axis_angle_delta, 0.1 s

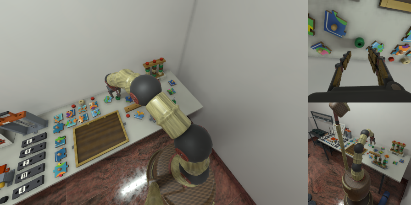R 685 432 96, 37 19 -91, -47 88 0, 60. Base. Head -9 56. Camera 48 185 826, 55 -9 -83, -16 -99 0

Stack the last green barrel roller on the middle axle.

position: 0.0 0.0 0.0; rotation: 0.79 -0.61 -0.01 0.1
base: 0.0 0.0 0.0
